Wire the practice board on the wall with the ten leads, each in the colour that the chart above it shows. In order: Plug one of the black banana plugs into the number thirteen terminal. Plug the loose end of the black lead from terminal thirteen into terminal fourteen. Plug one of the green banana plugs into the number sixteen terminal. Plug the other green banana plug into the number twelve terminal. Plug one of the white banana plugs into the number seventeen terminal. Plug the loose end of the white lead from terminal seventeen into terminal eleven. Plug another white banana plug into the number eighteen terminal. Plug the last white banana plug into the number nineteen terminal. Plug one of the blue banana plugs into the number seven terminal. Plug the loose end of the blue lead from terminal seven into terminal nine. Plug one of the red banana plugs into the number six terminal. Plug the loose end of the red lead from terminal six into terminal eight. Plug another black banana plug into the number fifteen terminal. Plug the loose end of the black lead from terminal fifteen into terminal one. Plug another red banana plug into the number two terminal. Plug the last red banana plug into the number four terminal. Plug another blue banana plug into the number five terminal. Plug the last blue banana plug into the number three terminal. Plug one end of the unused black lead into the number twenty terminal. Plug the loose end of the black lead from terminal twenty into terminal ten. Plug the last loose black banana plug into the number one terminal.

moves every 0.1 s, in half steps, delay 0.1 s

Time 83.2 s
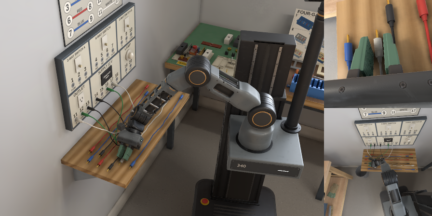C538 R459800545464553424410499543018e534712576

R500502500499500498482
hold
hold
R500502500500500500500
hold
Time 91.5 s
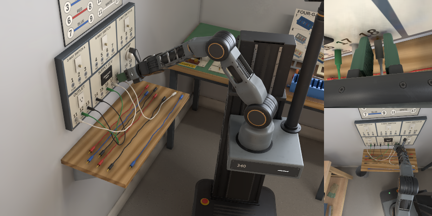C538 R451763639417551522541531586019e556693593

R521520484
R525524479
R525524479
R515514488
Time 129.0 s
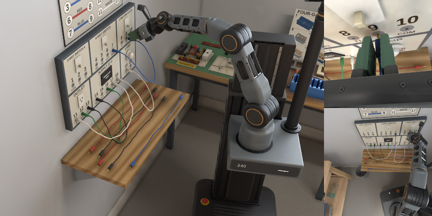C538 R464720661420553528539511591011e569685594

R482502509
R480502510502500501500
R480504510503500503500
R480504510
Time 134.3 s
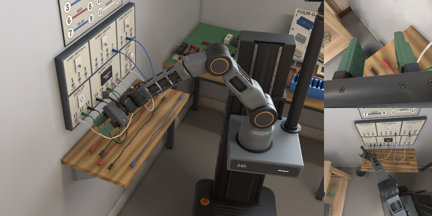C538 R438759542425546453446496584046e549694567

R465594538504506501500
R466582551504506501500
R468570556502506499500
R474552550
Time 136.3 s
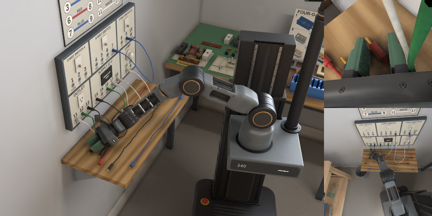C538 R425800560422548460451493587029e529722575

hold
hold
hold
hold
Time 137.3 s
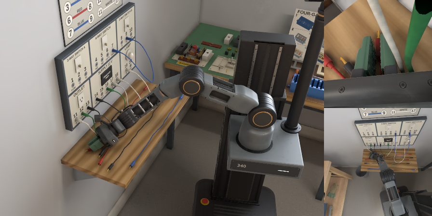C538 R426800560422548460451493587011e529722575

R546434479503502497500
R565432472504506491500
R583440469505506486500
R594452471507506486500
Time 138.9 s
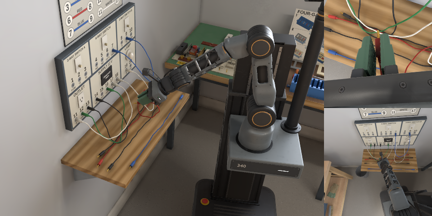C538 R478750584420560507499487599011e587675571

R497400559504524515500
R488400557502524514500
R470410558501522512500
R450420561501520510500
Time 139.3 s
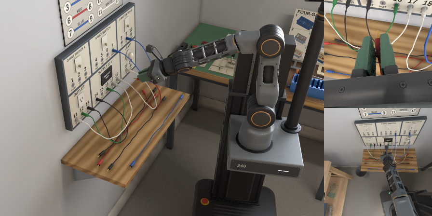C538 R477729596417551523518486597011e596674570

R432440562498520507500
R422460563497520505500
R420484563496518501500
R424504564496516499500
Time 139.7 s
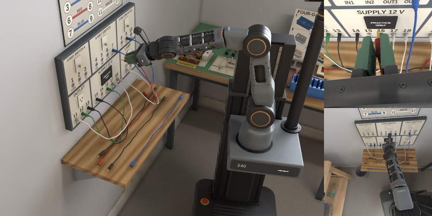C538 R462717610419548534533488594011e585675573

R440514554
R458514538
R479508520
hold
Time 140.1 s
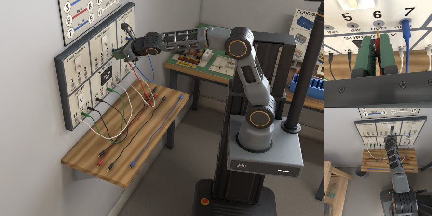C538 R450720620421549538538490592011e570681578

R500500500
hold
hold
R496502501499504498500
R492504502499508498500
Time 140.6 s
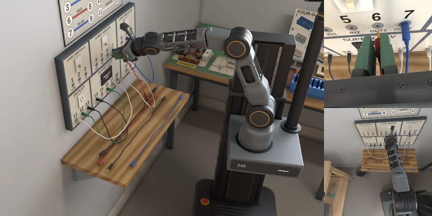C538 R450720620422549538538490592011e569681578

R488504503
R490502503
R489500505
R487500506
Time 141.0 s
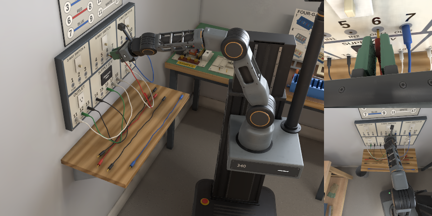C538 R448721621423550540541490591011e567682578

R491500505
hold
hold
hold
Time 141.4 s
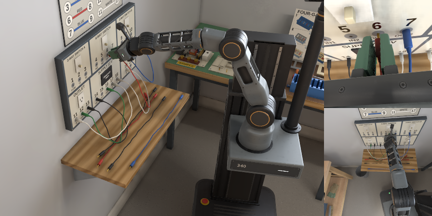C538 R446721622423550540541489591011e565683579

R496500501
R491500505
R484502509502500501500
R480502510
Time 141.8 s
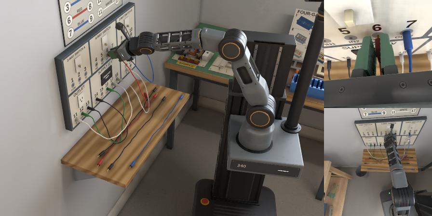C538 R445721622423550540541489591011e565684579

R480502510501500502500
R482504509
R482504509501500504500
R480504510
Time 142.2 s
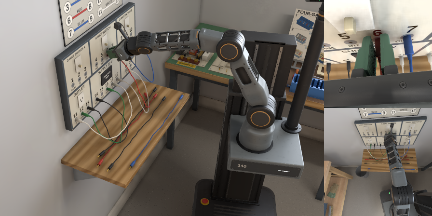C538 R444721623423550541541489590011e562685580

R478504510
hold
hold
R487502506
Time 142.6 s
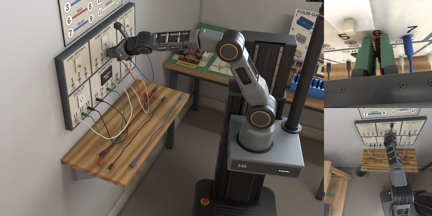C538 R444721623424550541541489590011e562685580

R494502502501498502500
R500502500
R504500499
R503500497
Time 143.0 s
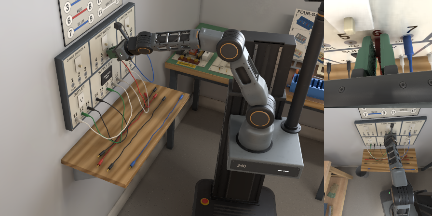C538 R444721623423549541541489591011e563684580

R503500497499500498500
hold
hold
R503500497499500498510
R503500497499500498507
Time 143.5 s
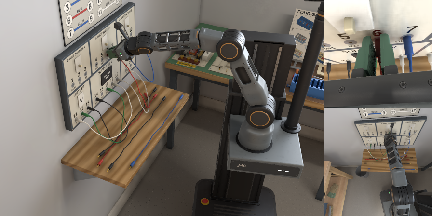C538 R444721623423549541541489591011e563684580

hold
hold
hold
hold
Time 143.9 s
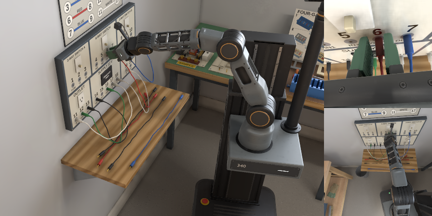C538 R444721623423550540541489591018e563684579

R504498499
R525486491
R550476485500502500506
R576484496498510499500
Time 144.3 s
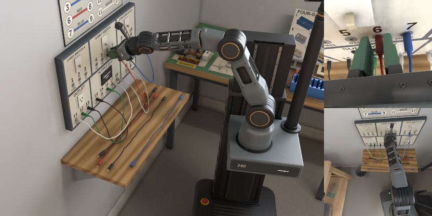C538 R446720622423550540541489591018e566683579

R593504514495520497514
R596524532493526496500
R594534543492530494500
R592542550494532493500
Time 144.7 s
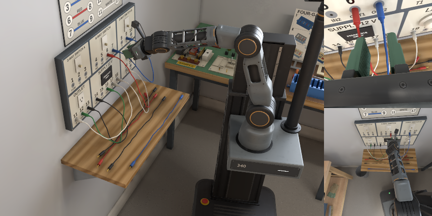C538 R465719624430552548552491585032e580677576

R591544552495532495500
R591544552497532497500
R591544552498534499500
R590542550498534499500
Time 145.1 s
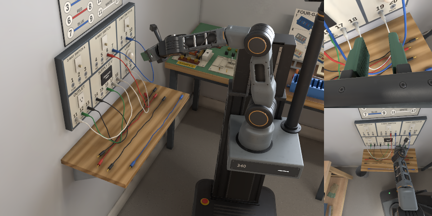C538 R485728635444556561570492571032e588675574

R590544550500534500500
R584550552500532500500
R576558550499530498500
R552574546499528496500
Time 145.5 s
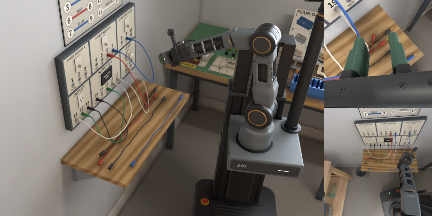C538 R504738646460556572585493552032e592674574

R525588541498522494500
R497596534498516494500
R476596527499510498500
R460594519501506502500
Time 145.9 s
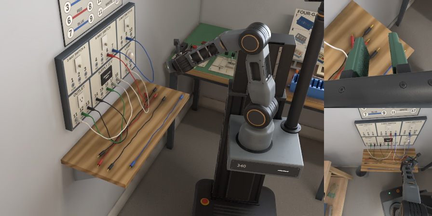C538 R511756655474558577592491537032e582677581

R451590517502504506500
R443586518503502510500
R434580516503500512500
R425566512503500512500
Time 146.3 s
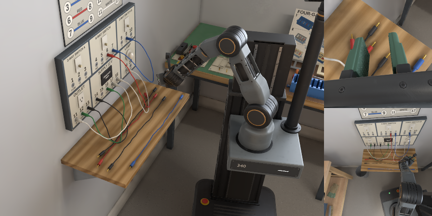C538 R500776660475556579594494534032e563687591

R424554510502498508500
R436540507501498504500
R452526505
R473512501
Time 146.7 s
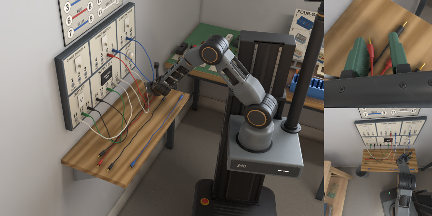C538 R485789662472553580594499534032e549700596

hold
R498498501
hold
R498502501500502500487
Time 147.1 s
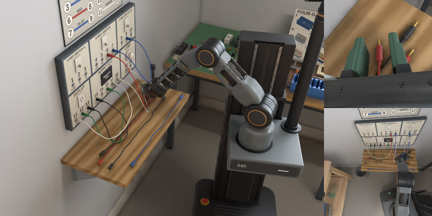C538 R482791662471553580594499534032e547702596

R497518497501510502500
R495536495501516502500
R497538497500512500500
R499530498
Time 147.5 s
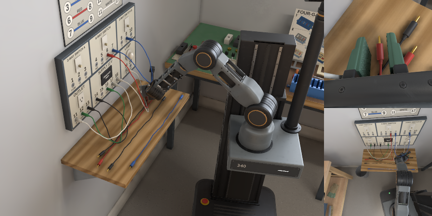C538 R481795662476553581596500528022e544706596

R502520499
R500514500
R500508500
hold
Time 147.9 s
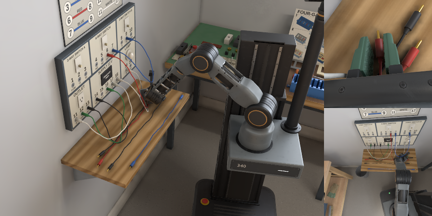C538 R481799662478553582597500526019e542709597

R500508500498500501481
hold
hold
hold
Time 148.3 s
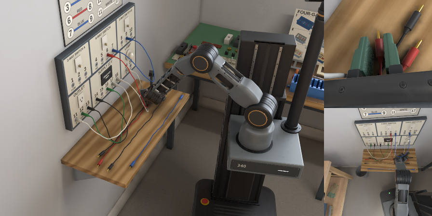C538 R481799662478552582597500526019e542709597

hold
hold
hold
hold
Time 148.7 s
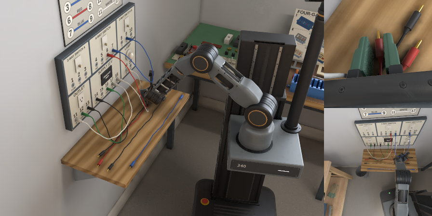C538 R481799662478552582597500526019e542709597

hold
hold
hold
hold
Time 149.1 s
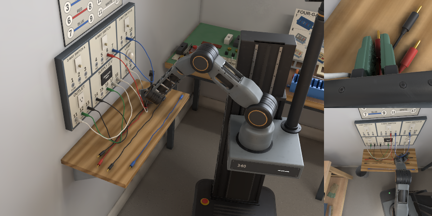C538 R481799662478552582597500526011e542709597

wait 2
R507482494498498501500
R522458490
R551440490494496500500
R576442490487492499500
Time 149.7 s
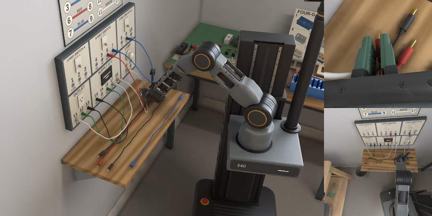C538 R483795661477553582596500527011e545705596

R592452488483490498500
R597460482481488497500
R586452473484486500500
R567438463487484506500
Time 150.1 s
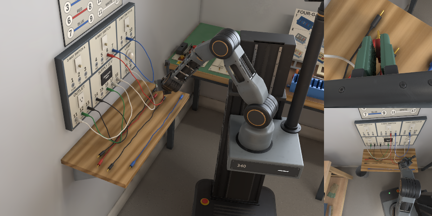C538 R502784658472562573594503534011e562688593

R531418463491480513500
R500402469496476518500
R481394474501474518500
R473394476503474518500
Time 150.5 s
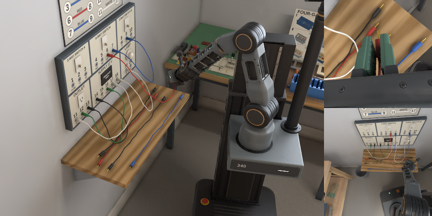C538 R510767650456563564587513547011e582677583

R471392477503472518500
R469392477504472515500
R465394478506474513500
R457396480507472511500
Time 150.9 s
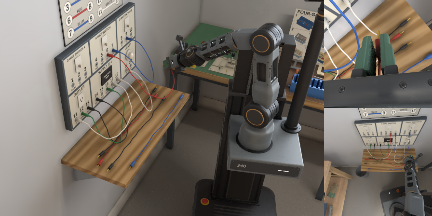C538 R504743645436555554573521564011e595674574

R443406488508472506500
R427418497507472504500
R410438506506472500500
R402456514505472497500
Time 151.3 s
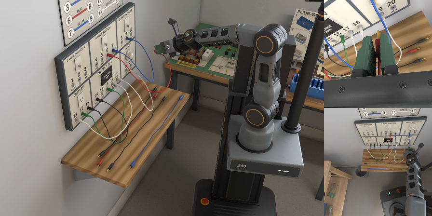C538 R492723643424549542557521579011e595674573

R400482521502476493500
R405504524502480491500
R423512523501488496500
R445512517
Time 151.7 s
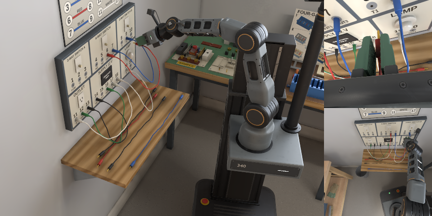C538 R471718647420552529543516589011e579678584

R472508510500500500500
hold
hold
hold
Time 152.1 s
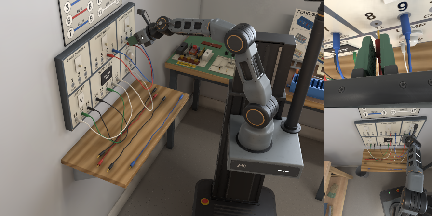C538 R463720649420553528541515590011e573682588

hold
hold
hold
hold
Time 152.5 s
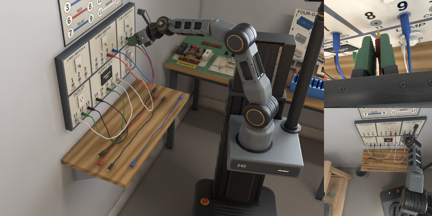C538 R464720649420553528541516590011e573682588

R498500501
R492500502501496502500
R486500504502492501500
R486500504
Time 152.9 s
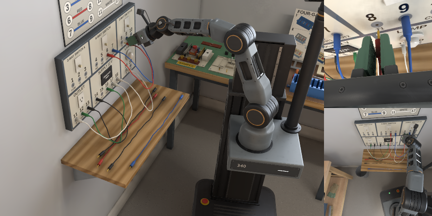C538 R462720650419552526539515591011e572682589

R489500505
R487500506
R487500506
R490500503
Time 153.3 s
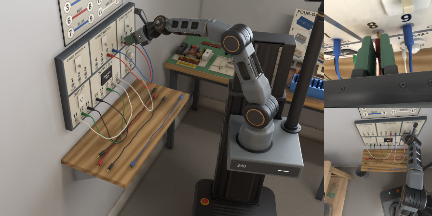C538 R460720651418552526538515591011e570683590

R496500501
hold
hold
R491502505
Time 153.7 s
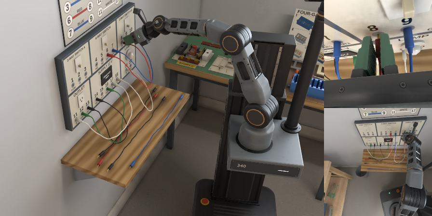C538 R459720651418552526538515591011e569684591

R484502509501500502500
R480502510
R480502510
R482502509
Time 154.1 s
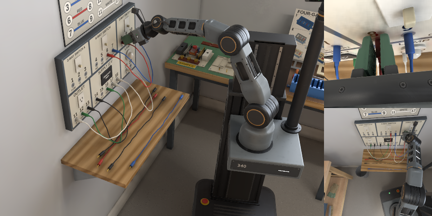C538 R457720652418552525538515591011e567685592

R482502509503500503500
R478502510503500505500
hold
R478504510
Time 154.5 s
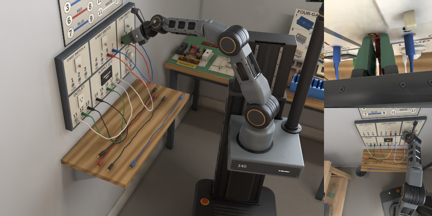C538 R457720652418552525537515592011e566686593

R480504510
R487502506501502504500
R494502502501502502500
R500500500500500500500
R504500499
